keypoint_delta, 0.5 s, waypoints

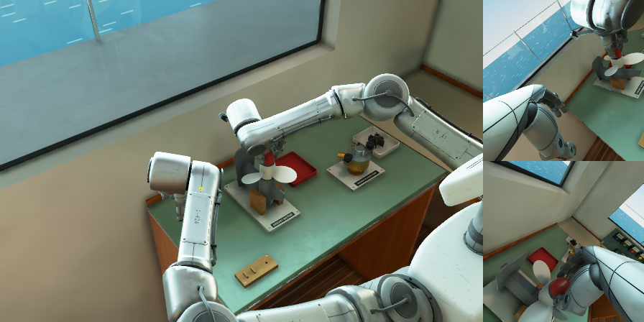R 58 903 1037, 0 100 0, 73 1 68, 28, tips 15 28 134, 27 72 135, 7 73 135, -11 47 60. L -169 821 773, 0 100 0, 28 0 -96, 59, tips 12 -13 134, 26 -89 136, 7 -89 136, -11 -44 71. Camera 1123, -1 66 75, 100 2 0

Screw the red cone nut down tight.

R500500500513500481487500518t499495500i500505500m500505500r500500500 L501500500501499496498499505t500500500i500500500m500500500r500500499
